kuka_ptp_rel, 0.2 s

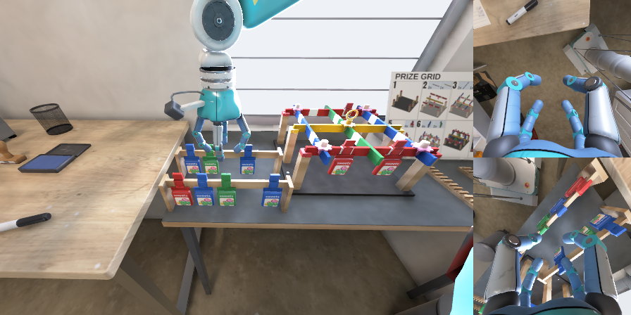R joints 82 49 -96 104 -93 65 -73, 423 -179 930, -2 1 -100, 82 -57 -2, 48, tips 0 -31 123, 30 0 123, 0 31 123, -31 0 123. L joints 84 78 -78 126 -81 82 -22, 366 283 1081, 0 0 -100, 6 -100 0, 48, tips 0 31 123, 31 0 123, 0 -31 123, -31 0 123. Torso joints 533. Base. Head -32 38. Camera 150 -46 1140, 67 -42 -62, -53 -85 0

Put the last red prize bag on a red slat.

R: PTP_REL {A1 0.34, A2 -8.62, A3 0.86, A4 -8.97, A5 1.71, A6 1.13, A7 -20.76}
R: GRIP(48.3)
L: GRIP(48.2)
